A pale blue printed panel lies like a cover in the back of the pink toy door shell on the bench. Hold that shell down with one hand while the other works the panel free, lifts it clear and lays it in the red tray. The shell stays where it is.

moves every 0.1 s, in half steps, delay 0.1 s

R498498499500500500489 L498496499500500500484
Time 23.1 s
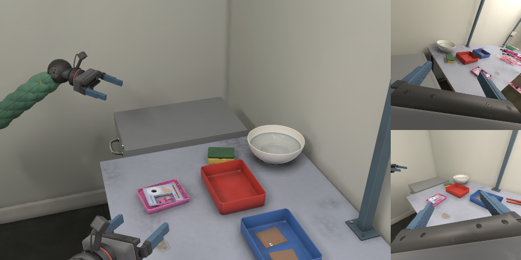C531 R467665431547514587587481455110e359735329 L424668604592521468467500406110e267724623

R501504514496496502500 L503502483501500503500
R505514541491492504486 L510512461505502508469
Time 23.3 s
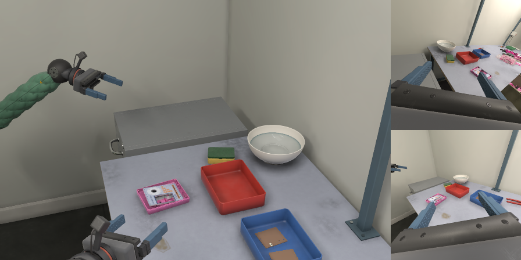C531 R467666432547515587588481456099e360735329 L424668603592522468467500406109e267724623

R512524573482486506500 L519524434508504514500
R515532594476482509488 L525532417509506520476
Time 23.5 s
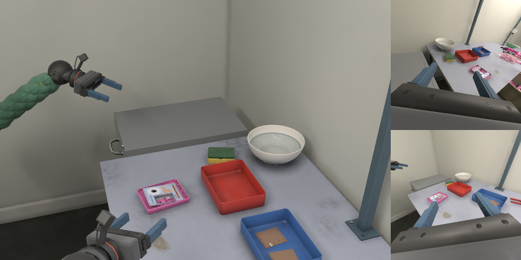C531 R468668437544519588589481460088e362734329 L425670599591525467466501406079e268723623

R518536600473478509500e597468541 L526534408508506521500
R518538605473478509489e599470556 L526534401510504522484
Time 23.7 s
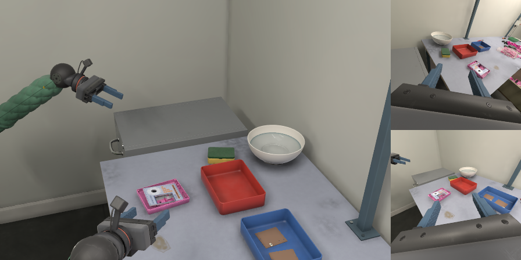C531 R470671448537528589593480468076e370730331 L429674590588533467464501407063e273722624

R517538607473478509500e597470567 L525534402510504522500
R517536602473478509489e594470572 L524534404510506522484
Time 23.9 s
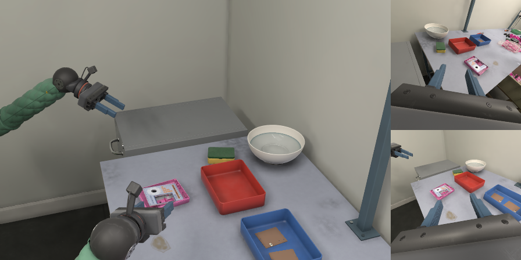C531 R472676459528538588596481478065e381727337 L432678579585541467463501407047e280722624

R516538604473478509500e592470583 L524536404510506522500
R516540604473478509489e588470589 L524538404510506522485
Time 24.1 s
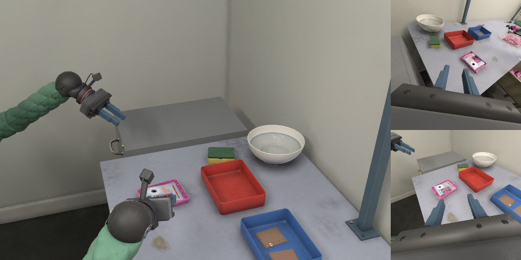C531 R475681473518549585598483490054e395723348 L435683567579551467461501408031e292722622

R517542602473478509500e582468595 L524538404510506522500
R517542599471478508488e576468598 L523540406510506522484
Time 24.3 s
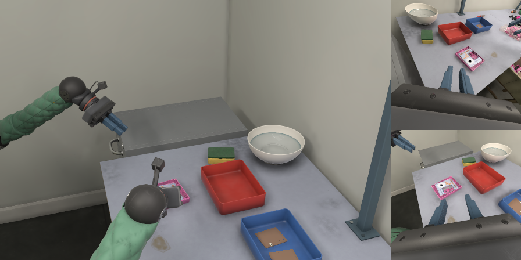C531 R476685481511556582599485497043e399721352 L437687559575557467459501409016e297723621

R516544597473478509500e569466601 L523542409511506521500
R514546595473478509500e563466604 L524546411511506521500
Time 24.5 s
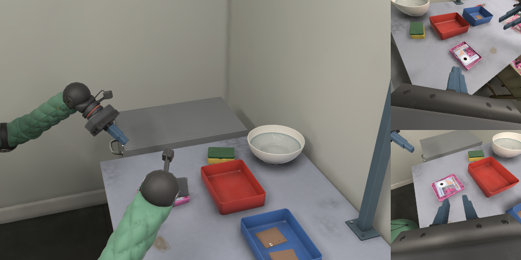C531 R478690492502564577599489506031e407718362 L440691550570564468457501410000e306723618

R511552593473480509500e557466606 L526550412510506522500
R508556590473480509500e550468606 L525554417510506522500
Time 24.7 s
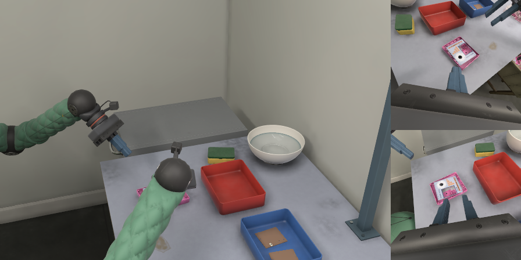C531 R480696502493571570599494516031e414714372 L443697540564570469455501411000e315724614

R507558577474480508500e538472598 L523554428511506521500
R504556566477482507500 L520552440507504519500
